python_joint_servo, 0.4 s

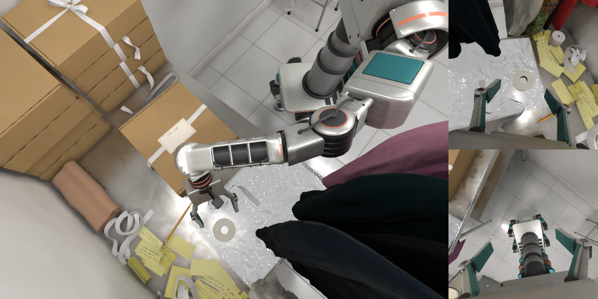R joints 120 11 -80 107 -99 117 -119, 343 5 315, 0 0 -100, 0 -100 0, 144. L joints 104 46 -120 51 -135 111 -103, 613 682 120, -18 49 -85, 94 33 -1, 108. Torso joints 282. Camera 568 729 946, 1 -30 -95, -100 7 -3
right.servo_j([2.086, 0.192, -1.400, 1.875, -1.720, 2.042, -2.077])
right.gripper.move(0.144)
left.servo_j([1.807, 0.799, -2.092, 0.891, -2.362, 1.942, -1.800])
left.gripper.move(0.108)
torso.move(0.282)

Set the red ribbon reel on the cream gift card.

right.servo_j([2.086, 0.193, -1.400, 1.874, -1.719, 2.042, -2.078])
left.servo_j([1.704, 0.823, -2.060, 0.806, -2.337, 1.821, -1.782])
